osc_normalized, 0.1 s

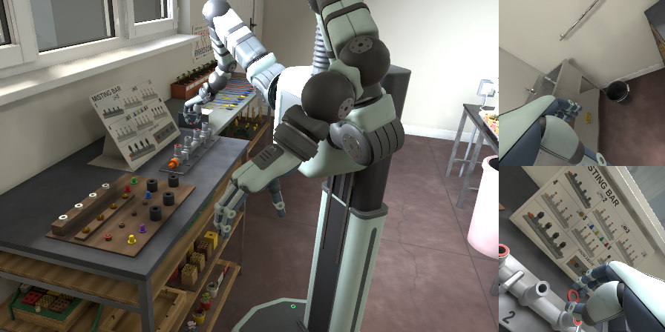R 190 -628 142, 2 -3 -100, 67 -74 3, 15, tips 13 25 104, 20 53 106, 5 52 105, -8 34 53. L 407 352 344, 0 0 -100, -100 0 0, 81, tips 13 10 103, 18 -89 104, 3 -89 105, -11 -90 102. Base. Camera 631 789 662, -40 -81 -43, -91 42 5

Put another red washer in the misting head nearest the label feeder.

[-0.094, -0.116, 0.011, -0.006, -0.003, -0.054, 1.00, 0.000, 0.000, 0.000, 0.000, 0.000, 0.000, 0.000, 0.000, 0.000, 0.000, 0.000, 0.000, 0.000, 0.000, 0.000, 0.000, 0.000, 0.000, -1.00, 0.000, 0.000, 0.000, 0.000, 0.000, 0.000, 0.000, 0.000, 0.000, 0.000, 0.000, 0.000, 0.000, 0.000, 0.000]
